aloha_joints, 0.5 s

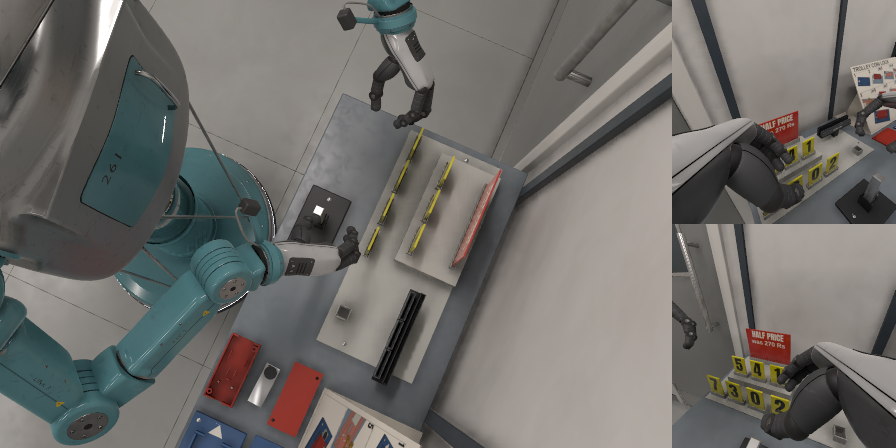R joints 20 27 -52 120 5 -60 86, 407 -5 1004, 10 65 -76, 99 -14 1, 44, tips 15 17 124, 21 76 126, 4 76 125. L joints 16 35 -9 106 68 -72 12, 445 196 1037, -18 -55 -82, -95 31 0, 29, tips 15 -25 124, 21 -69 125, 4 -69 125. Torso joints 443. Base. Camera 450 -173 2100, -3 16 -99, 96 28 1
[0.282, 0.604, -0.149, 1.848, 1.194, -1.248, 0.209, 0.30, 0.015, -0.025, 0.124, 0.021, -0.069, 0.125, 0.004, -0.069, 0.125, 0.342, 0.472, -0.902, 2.098, 0.096, -1.042, 1.504, 0.45, 0.015, 0.017, 0.124, 0.021, 0.076, 0.126, 0.004, 0.076, 0.125, 0.443, 0.000, 0.000, 0.000]

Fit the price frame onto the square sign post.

[0.282, 0.603, -0.149, 1.848, 1.193, -1.248, 0.208, 0.31, 0.015, -0.024, 0.124, 0.021, -0.069, 0.125, 0.004, -0.068, 0.125, 0.528, 0.595, -0.877, 1.794, 0.405, -0.811, 1.346, 0.45, 0.015, 0.018, 0.125, 0.021, 0.075, 0.126, 0.004, 0.076, 0.125, 0.443, 0.000, 0.000, 0.000]
